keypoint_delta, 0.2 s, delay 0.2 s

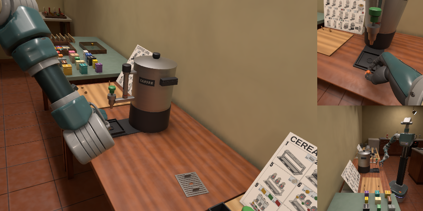R -220 586 922, -27 86 44, 86 0 51, 0, tips 15 36 125, 16 58 126, 7 44 64, -10 42 57, -22 41 52. Base. Camera 656, 5 45 89, 99 -12 0

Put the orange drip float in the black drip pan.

R578513520504500502497500498t500508497i501492497m500500500r500500500l501500500 B500500500
